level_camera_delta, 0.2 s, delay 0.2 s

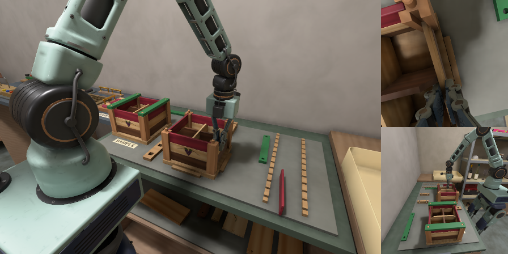R 101 390 585, -1 100 0, 90 1 -44, 6. Base. Camera 496, 0 48 88, 100 1 0

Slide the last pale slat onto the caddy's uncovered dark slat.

R500500500500500500511 B500500500
